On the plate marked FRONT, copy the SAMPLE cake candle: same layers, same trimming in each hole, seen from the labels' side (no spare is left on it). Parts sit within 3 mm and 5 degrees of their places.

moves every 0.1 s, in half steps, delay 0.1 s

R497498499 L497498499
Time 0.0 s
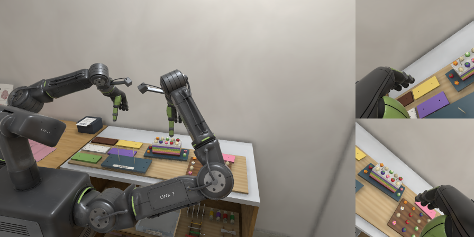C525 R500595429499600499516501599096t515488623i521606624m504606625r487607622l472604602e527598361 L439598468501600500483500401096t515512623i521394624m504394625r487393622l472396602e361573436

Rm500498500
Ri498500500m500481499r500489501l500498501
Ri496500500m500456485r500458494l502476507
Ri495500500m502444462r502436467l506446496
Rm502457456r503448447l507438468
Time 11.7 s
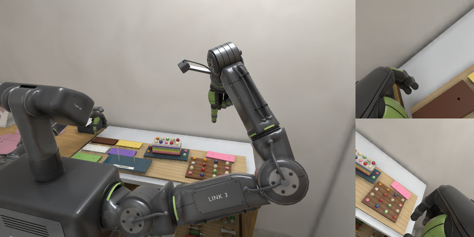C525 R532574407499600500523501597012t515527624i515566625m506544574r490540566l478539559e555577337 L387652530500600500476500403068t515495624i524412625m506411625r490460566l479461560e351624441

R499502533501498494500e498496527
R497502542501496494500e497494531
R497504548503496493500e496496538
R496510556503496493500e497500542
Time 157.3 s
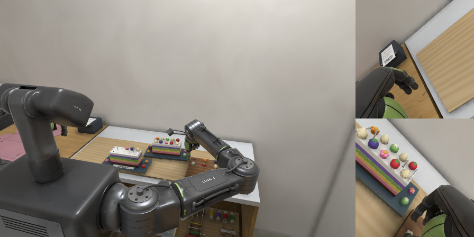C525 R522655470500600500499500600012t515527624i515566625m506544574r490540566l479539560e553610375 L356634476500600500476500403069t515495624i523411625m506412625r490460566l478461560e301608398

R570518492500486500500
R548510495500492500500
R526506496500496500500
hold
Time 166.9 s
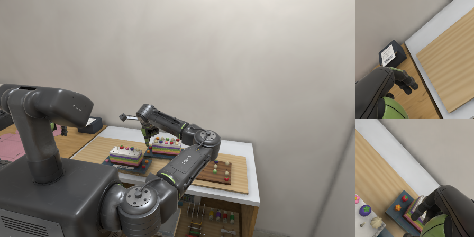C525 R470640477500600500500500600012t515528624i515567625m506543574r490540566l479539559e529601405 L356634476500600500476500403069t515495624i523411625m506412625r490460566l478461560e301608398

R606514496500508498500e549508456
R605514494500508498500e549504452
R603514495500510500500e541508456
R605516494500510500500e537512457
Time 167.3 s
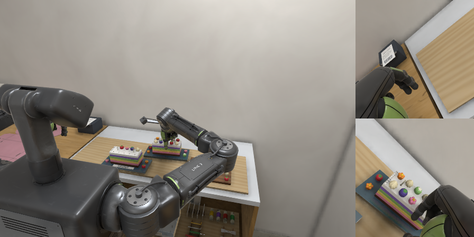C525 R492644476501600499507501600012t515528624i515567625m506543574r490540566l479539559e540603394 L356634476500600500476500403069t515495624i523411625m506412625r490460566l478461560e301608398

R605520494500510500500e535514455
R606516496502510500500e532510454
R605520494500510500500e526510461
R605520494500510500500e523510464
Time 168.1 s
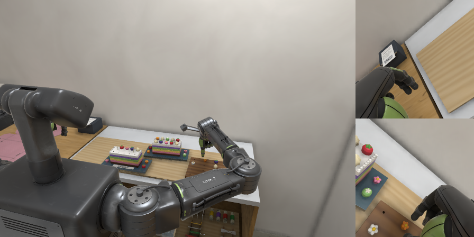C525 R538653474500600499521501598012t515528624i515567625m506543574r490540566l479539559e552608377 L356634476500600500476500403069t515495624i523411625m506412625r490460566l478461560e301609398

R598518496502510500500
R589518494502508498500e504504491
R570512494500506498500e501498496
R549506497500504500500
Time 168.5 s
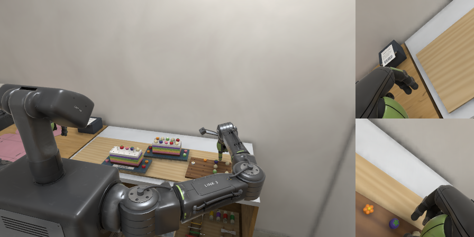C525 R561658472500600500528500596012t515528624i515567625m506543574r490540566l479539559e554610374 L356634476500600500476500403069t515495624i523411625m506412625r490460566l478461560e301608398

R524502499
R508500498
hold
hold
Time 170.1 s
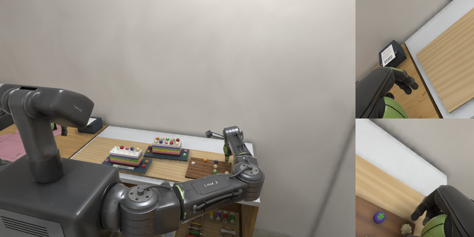C525 R566662472500600499535501593012t515528624i515567625m506543574r490540566l479539559e553612374 L356634476500600500476500403069t515495624i523411625m506412625r490460566l478461560e301608398

R500508498
R500502498
hold
hold
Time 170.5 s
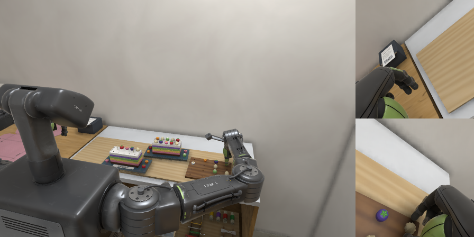C525 R566664472500600499535500594012t515528624i515567625m506543574r490540566l479539559e553612374 L356634476500600500476500403069t515495624i523411625m506412625r490460566l478461560e301608398

hold
R502500498t500505500i501495500
hold
Rt500505500i501494500
Rt500505500i500494500
Rt500501500i500498500
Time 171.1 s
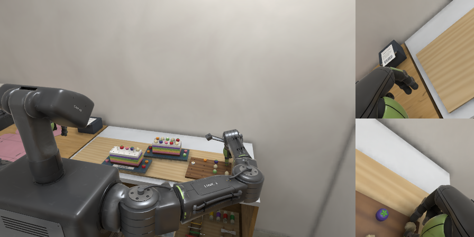C525 R566665472500600499535501594006t515532625i516562626m506543574r490540566l479539559e553613374 L356634476500600500476500403069t515495624i523411625m506412625r490460566l478461560e301608398

Rt500503499i500497499m500500499r500500499l500500499
Rm500500498r500500498l500500498
Rt501507499i501494499m500500497r500500497
R500494498i501495499m500500497
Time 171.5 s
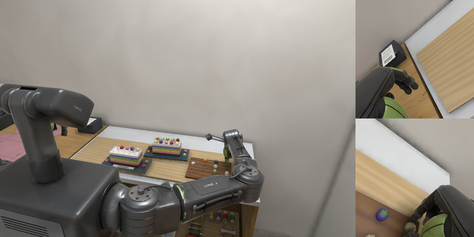C525 R566665472500600499535501594005t515532625i515561626m506544573r490540565l478540558e553613374 L356634476500600500476500403069t515495624i523411625m506412625r490460566l478461560e301608398

R500488498
R500482498
R495472497
R485464499
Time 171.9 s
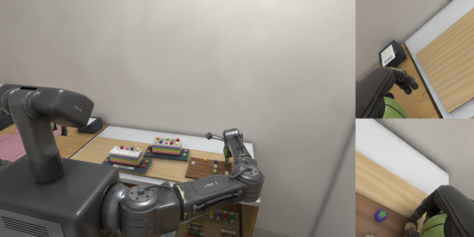C525 R566663472500600499535501594004t515533625i516561626m506544570r490540563l478539557e553612374 L356634476500600500476500403069t515495624i523411625m506412625r490460566l478461560e301608398

R457466502
R425472503
R404478503e494490512
R396480503e490488521
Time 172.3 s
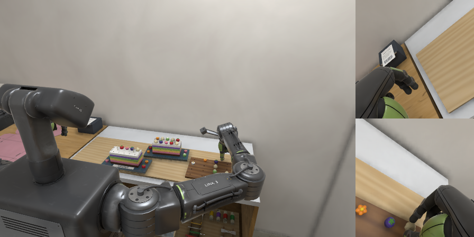C525 R557657473500600499535500594004t515533625i516561626m506544570r490540563l478539557e553610374 L356634476499600500476500403069t515495624i523411625m506412625r490460566l478461560e301608398

R392480504e486488528
R392480504e483488533
R392480504
R392482502
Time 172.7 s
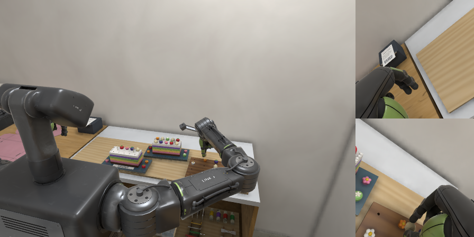C525 R534653474500600500535500594004t515533625i516561626m506544570r490540563l478539557e551607380 L356634476499600500476500403069t515495624i523411625m506412625r490460566l478461560e301608398

R394480504
R394480504
R394482502e458484551
R392482502
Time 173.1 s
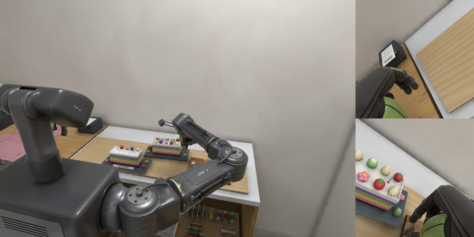C525 R507649476500600499535501594004t515533625i516561626m506544570r490540563l478539557e542605393 L356634476500600500476500403069t515495624i523411625m506412625r490460566l478461560e301609398

R392480502
R394480504502498502500
R396482503
R396482503e428482551
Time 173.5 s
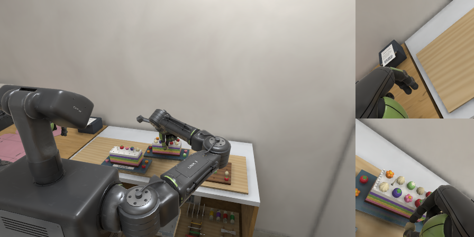C525 R486645478500600500535500594004t515533625i516561626m506544570r490540563l478539557e533603402 L356634476500600500476500403069t515495624i523411625m506412625r490460566l478461560e302609398

R394480502
R394480502
R394484502
R394484502500500500500
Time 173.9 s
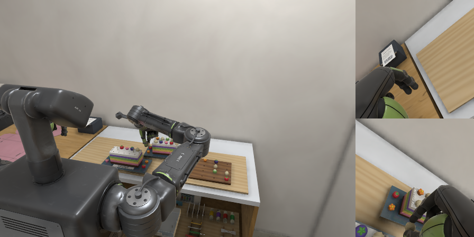C525 R460641480500600500535500594004t515533625i516561626m506544570r490540563l478539557e512600414 L356634476500600500476500403069t515495624i523411625m506412625r490460566l478461560e302609398

R396486501e402484530
R396490501
R404500501
R418508500
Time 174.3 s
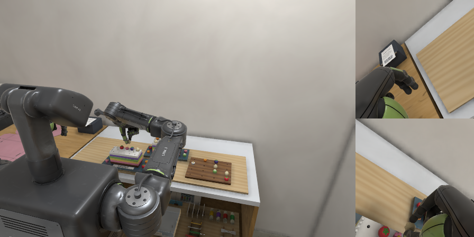C525 R440639481501600500535500594004t515533625i516561626m506544570r490540563l478539557e497597419 L356634476500600500476500403069t515495624i523411625m506412625r490460566l478461560e302608398

R449516499
R475520498
R495514497
R502502498
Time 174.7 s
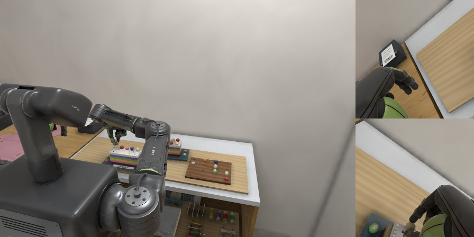C525 R426643482501600500535500594004t515533625i516561626m506544570r490540563l478539557e485600421 L356634476500600500476500403069t515495624i523411625m506412625r490460566l478461560e302608398

hold
hold
hold
hold
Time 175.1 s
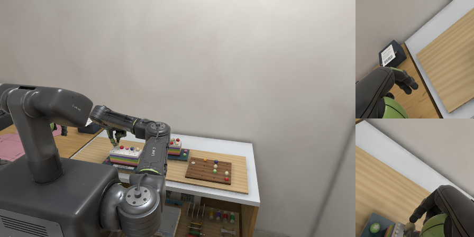C525 R427643482501600500535499594004t515533625i516561626m506544570r490540563l478539557e485600421 L356634476500600500476500403069t515495624i523411625m506412625r490460566l478461560e302608398

R503498497
hold
hold
hold
R503498495500496500500
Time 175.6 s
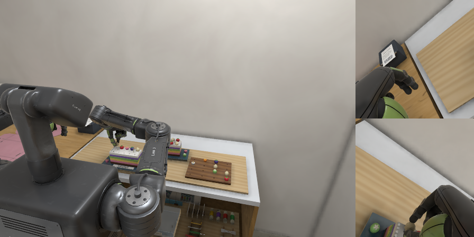C525 R427643482501600500535499594004t515533625i516561626m506544570r490540563l478539557e485600421 L356634476500600500476500403069t515495624i523411625m506412625r490460566l478461560e302608398

R503498493500492500500
R502500491500492500500
R501502496
R502504498
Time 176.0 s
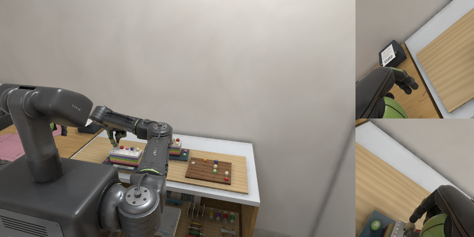C525 R427644481501600500530499595004t515533625i516561626m506544570r490540563l478539557e487600420 L356634476500600500476500403069t515495624i523411625m506412625r490460566l478461560e302608398

R502506498
R502506498t499505498r500501499l501500499
R503506497
R503506497
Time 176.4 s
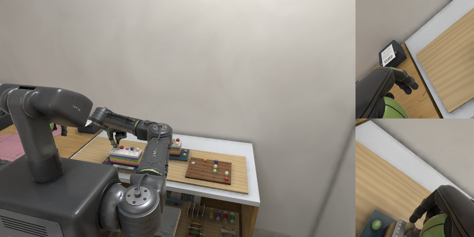C525 R427645481501600500530499595004t515533625i516561626m506544570r490541563l479539557e487601421 L356634476500600500476500403069t515495624i523411625m506412625r490460566l478461560e302608398

R502504498
R502502498t500503499i500498499
R502502498t501500500i500501500
Rt501498500i500502500
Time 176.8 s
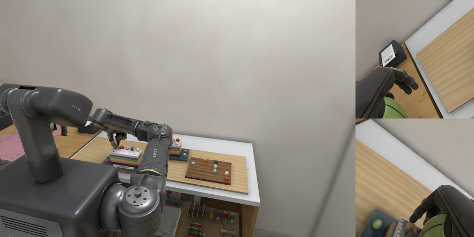C525 R427647481501600500530500595005t514532625i516561626m506544570r490541562l479540556e487602421 L356634476500600500476500403069t515495624i523411625m506412625r490460566l478461560e302608398

Rt500496500i499504500
Rt500494500i499506500m500500501r500500501l500500501
Rt500496500i499505500m500500502r500500502l500500502
Ri500502500
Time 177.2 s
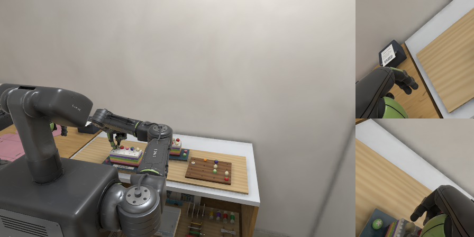C525 R427647481501600500530500595013t515527625i515567626m506544571r491541563l479539557e487602421 L356634476500600500476500403069t515495624i523411625m506412625r490460566l478461560e302608398

Rm500500502r500500502l500500502
Rm500500502
Rr500499501
Rt501501500r500499501
hold
Rt500501500
R501486496
R501466496e494478499
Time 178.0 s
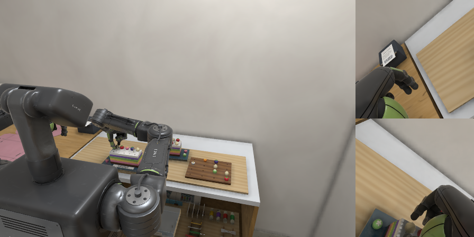C525 R427647481501600500530500595013t515528625i515567626m506544574r491540566l479539559e487602421 L356634476500600500476500403069t515495624i523411625m506412625r490460566l478461560e302608398

R514454497e505468497
R533452499500502500500
R561464498500506500500
R590482500500508500500
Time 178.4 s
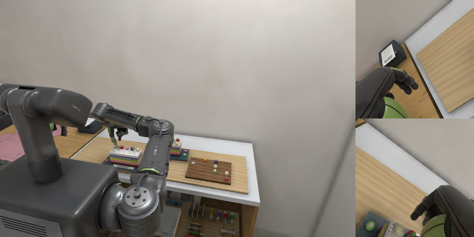C525 R430639481501600500531499595012t515528625i515567626m506544574r491540566l479539559e489597420 L356634476500600500476500403069t515495624i523411625m506412625r490460566l478461560e302608398

R611498499500508500500
R615504498500508500500
R613504499500510500500e582504473
R613502499500510500500e575500470
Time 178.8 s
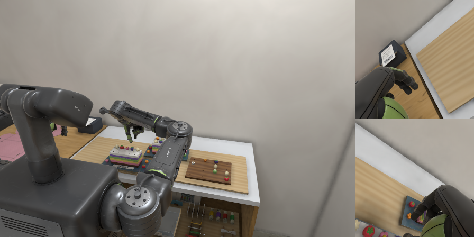C525 R452637481501600500537499593012t515528625i515567626m506544574r491540566l479539559e507598416 L356634476500600500476500403069t515495624i523411625m506412625r490460566l478461560e302608398

R613502499500508500500e572502467
R613504499500508500500
R613504499500510500500
R613504499500510500500
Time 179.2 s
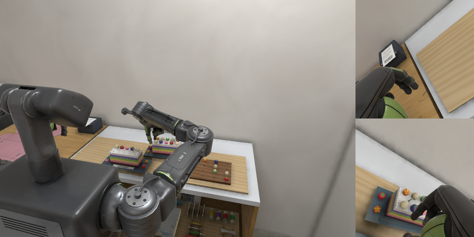C525 R479639480501600500544500590012t515528625i515567626m506544574r491540566l479539559e527599406 L356634476500600500476500403069t515495624i523411625m506412625r490460566l478461560e301608398

R612506497500508500500
R612508497500508500500e553506455
R610518497500510500500e543508462
R604534499500510500500e539518462
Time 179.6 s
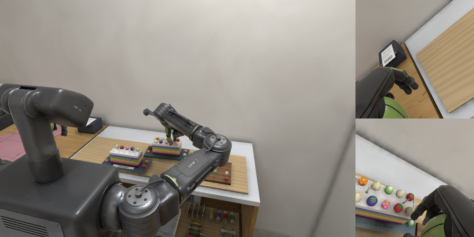C525 R503641480500600500550500587012t515528625i515567626m506544574r491540566l479539559e538601396 L356634476500600500476500403069t515495624i523411625m506412625r490460566l478461560e301609398

R600548500500508500500e535524463
R600550500500508500500
R596552497500508500500
R588546498502508500500
